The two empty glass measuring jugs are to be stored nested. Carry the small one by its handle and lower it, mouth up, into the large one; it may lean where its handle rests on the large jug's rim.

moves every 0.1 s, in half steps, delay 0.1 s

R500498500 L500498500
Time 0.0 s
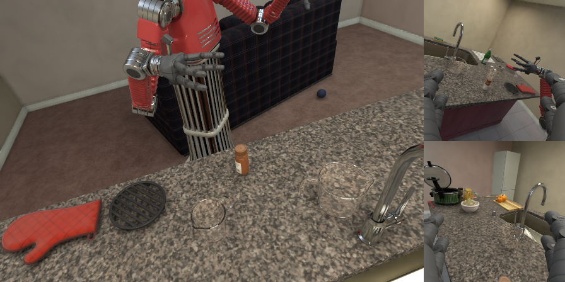C540 R488583420594507467468489406126t518426647i518574647m482574647r482426647e408641486 L566570529469507405414456525126t518574647i518426647m482426647r482574647e548622632

R493496493504502501500t500504500i500496500m500496500r500504500
R482494481508506503500t500507500i500493500m500493500r500507500
R471494465513512506500t500510500i500491500m500491500r500509500
R462492452521518507500t500510500i500490500m500490500r500510500
R458492443525522510500t500508500i500490500m500490500r500510500
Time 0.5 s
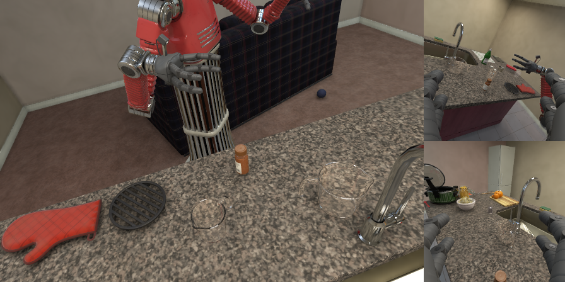C540 R482582413591514461461497408110t518437647i518563647m482563647r482437647e405638481 L566570529469507405414456525126t518574647i518426647m482426647r482574647e548622632

R460492444525522510500t500506500i500489500m500489500r500511500
R462494444527524510500t500505500i500489500m500489500r500511500
R465496446527526510500t500506500i500489500m500489500r500511500
R473498450525528510500t500507500i500489500m500489500r500511500
R477500452525530508500t500508500i500489500m500489500r500511500
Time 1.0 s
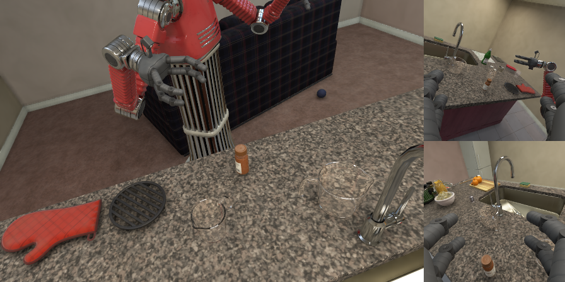C540 R473582398579532447441514420083t518447647i518547647m482547647r482453647e399629468 L566570529469507405414456525126t518574647i518426647m482426647r482574647e548622632

R482504457523530507500t500508500i500489500m500489500r500511500
R486506460523530509500t500508500i500489500m500489500r500511500
R491508462521528509500t500508500i500489500m500489500r500511500
R493512463521530509500t500508500i500489500m500489500r500511500
R499516467521530509500t500509500i500494500m500494500r500506500
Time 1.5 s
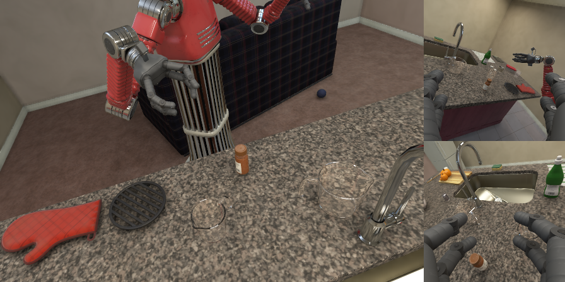C540 R469585387560549437421523443054t518460647i518530647m482530647r482470647e397621457 L566570529469507405414456525126t518574647i518426647m482426647r482574647e548622632

R502516470519530511500t500510499i500496499m500496499r500504499
R506520471517532510500t500511500
R508524471517534510500t500504499i500491498m500491498r500509498
R514528476515534510500t500512496i500478493m500478493r500522493
R517530478512534512500t500502500i500501501m500501501r500499501
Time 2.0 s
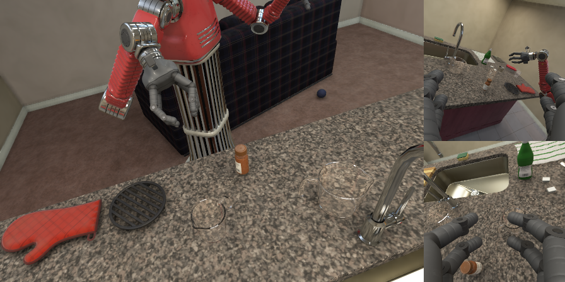C540 R470591380538563432408523469034t518472646i518522646m482522646r482478646e398614449 L566570529469507405414456525126t518574647i518426647m482426647r482574647e548622632

R519532479510534512500i500508502m500508502r500492502e502450458
R523536479510534512500e497432453
R525540481508534511500e501420450
R527542484506534511500e514416447
R530548486504536513500e524402443
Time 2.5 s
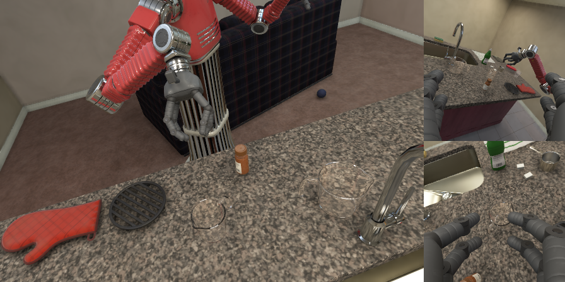C540 R475601374510572431401514501036t518474647i518526646m482526646r482474646e399599437 L566570529469507405414456525126t518574647i518426647m482426647r482574647e548622632

R532550486501536510500e536396445
R528542490499530508500
R517528492499520506500 L498498502
R515520496499514504500
R513518496500514502500
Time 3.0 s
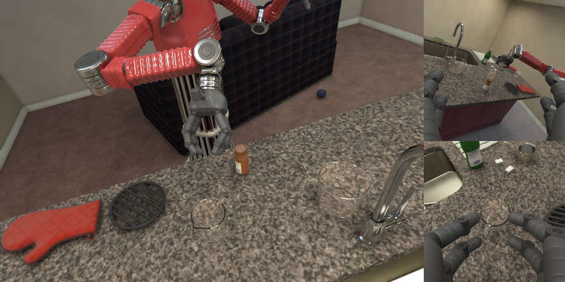C540 R481613371484571432404505527036t518474647i518526646m482526646r482474646e409570423 L566570529469507405414456525126t518574647i518426647m482426647r482574647e548622632

R511516495500514502500
R509518495499514504500
R515524496499518506500e594390493
R521528497497518504500e599422498
R523530495497520504500e605448501
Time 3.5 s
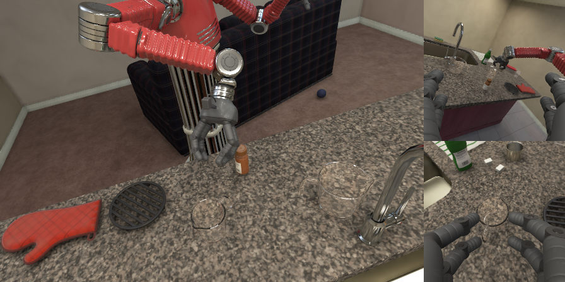C540 R484619370471569434409502541036t518474647i518526646m482526646r482474646e429540420 L566570529469507405414456525126t518574647i518426647m482426647r482574647e548622632

R525538494495524505500e622468506
R529548492493530507500e647480515
R535550493491530509500e645508519
R533548495491528509500
R523542497493524505500e596536520
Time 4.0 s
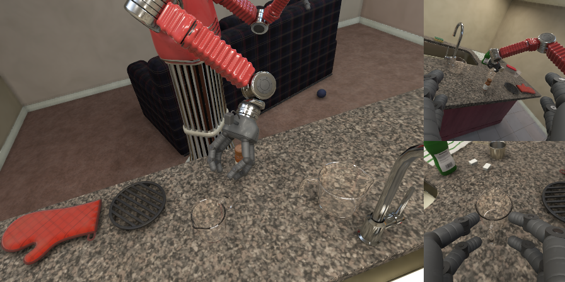C540 R491630368452562438421499561036t518474647i518526646m482526646r482474646e458536422 L567570529469507405414456525126t518574647i518426647m482426647r482574647e548622632

R514528498493516503500e585514528
R510512497496508501500e561502525
Re529500512
hold
hold
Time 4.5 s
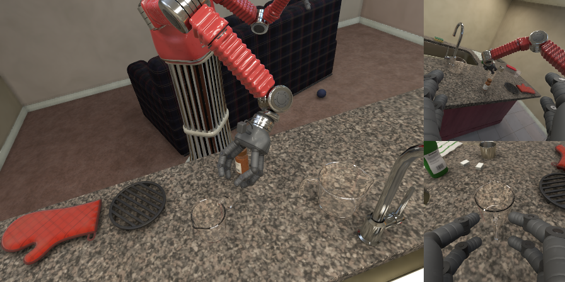C540 R494636367444559442428500569036t518474647i518526646m482526646r482474646e477541427 L567570529469507405414456525126t518574647i518426647m482426647r482574647e548622632

hold
hold
R500496502
R498494502
hold
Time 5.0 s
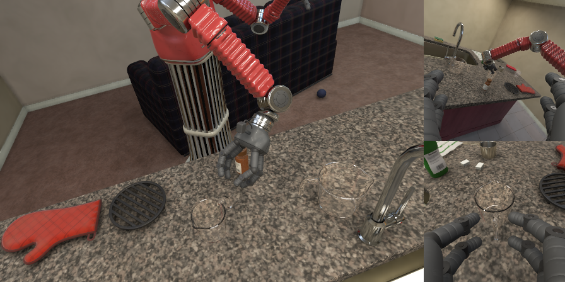C540 R494636367444559442427500569036t518474647i518526646m482526646r482474646e476541427 L566570529469507405414456525126t518574647i518426647m482426647r482574647e548622632

hold
hold
hold
R498496502 L498496500
Re496502499 Le507504497
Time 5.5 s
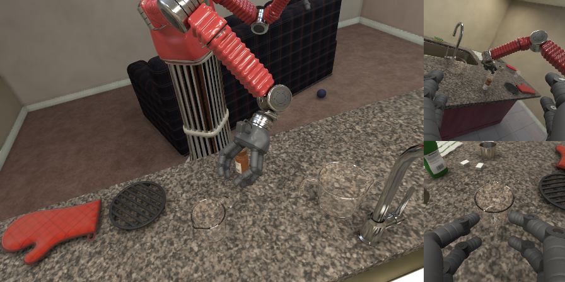C540 R494635368444559442427500569036t518474647i518526646m482526646r482474646e476540427 L566570529469507405414456525126t518574647i518426647m482426647r482574647e549622632

Re494506499 Le511510495
R498496500e490508501 L498496502e517514494
Re488510500 Le519514495
Re488512500 Le521518493
Re486514500 Le523518491
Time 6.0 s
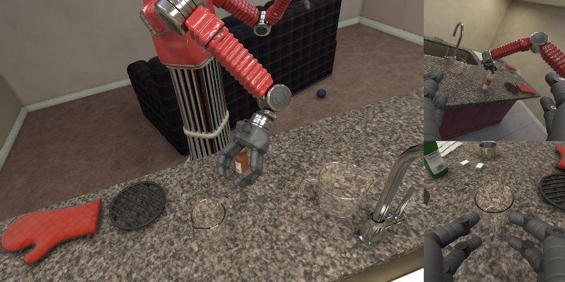C540 R494635367444559442427500569036t518474647i518526646m482526646r482474646e474542427 L566570529469507405414456525126t518574647i518426647m482426647r482574647e551624631

Re486516500 Le523518491
Re488516500 Le522516491
R498498502e490514503 Le520516491
Re492514501 Le517514492
Re494512501 L498498500e513512496
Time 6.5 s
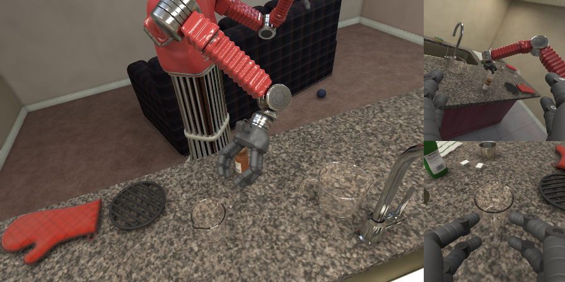C540 R494635368444559442427500569036t518474647i518526646m482526646r482474646e470546427 L566570529469507405414456525126t518574647i518426647m482426647r482574647e558630628

R500498500 L498500500e507508497
hold
hold
hold
hold
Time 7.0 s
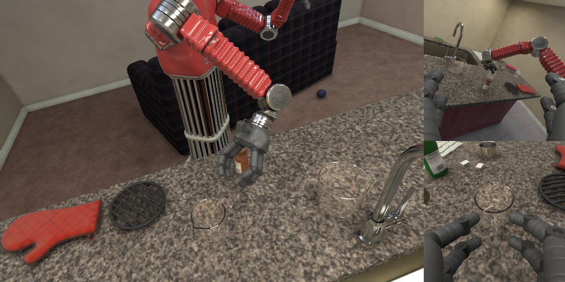C540 R494635368444559442427500569036t518474647i518526646m482526646r482474646e469547427 L566570529469507405414456525126t518574647i518426647m482426647r482574647e559630628

R492514497t500502500i500499500m500499500r500501500
R485530490i500498500m500498500r500502500
R480544485498498500500t500508498i500488497m500488497r500512497
R480546483498496500500t500502500i500498500m500498500r500502500 L498496500
R482542485t500504501i500497501m500497501r500503501
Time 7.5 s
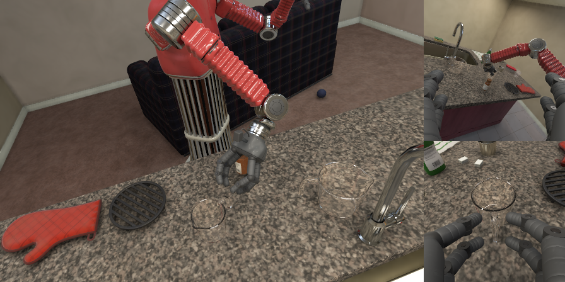C540 R492642365445558441427500568025t518479646i518520645m482520645r482480645e470550426 L566570529469507405414456525126t518574647i518426647m482426647r482574647e559630628

R484536486t500503501i500498502m500498502r500502502
R486528486t500504501
R488524488t500503499i500497499m500497499r500503499
R493512493t500509497i500488496m500488496r500512496
R496502499t500501500i500498500m500498500r500502500
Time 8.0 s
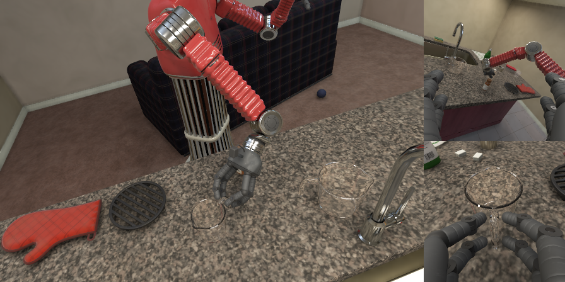C540 R488651361445558440426500568014t518485646i518515646m482515646r482485646e471557424 L566570529469507405414456525126t518574647i518426647m482426647r482574647e559630627

Ri500501501m500501501r500499501
Rt500501500i500499500m500499500r500501500
Rt500510496i500486494m500486494r500515494
Rt500518492i500475488m500475488r500525488
Rt500501500i500499500m500498500r500501500
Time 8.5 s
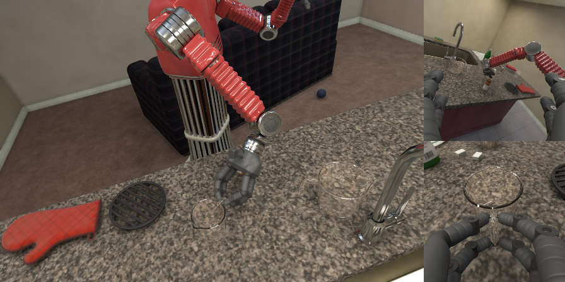C540 R488651362445559440426500568007t518488645i518511645m482512645r482489645e471556424 L566570529469507405414456525126t518574647i518426647m482426647r482574647e559630627

Rt500507497i500489495m500488495r500511495
Rt500515493i500479489m500478489r500522489
Rt500518491i500474486m500474486r500526486
Rm500475487
Ri500476488
